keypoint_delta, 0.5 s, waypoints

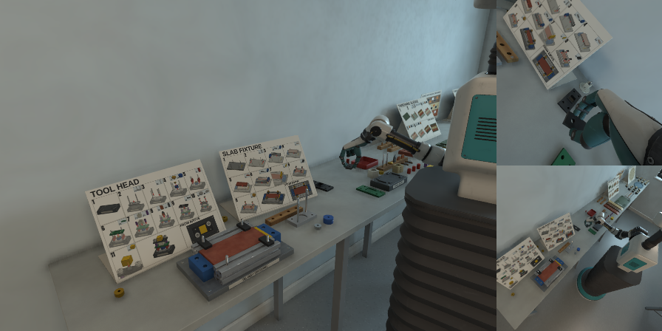R 446 521 1370, -1 100 1, -84 -2 55, 23, tips 15 27 124, 24 65 125, 7 65 125, -10 42 56, -22 42 51. Base. Camera 664, -1 35 94, 100 4 0

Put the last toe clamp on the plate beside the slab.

R499500500488500509512500493t501513497i499493498m500493498r500499501l500500501 B522552667
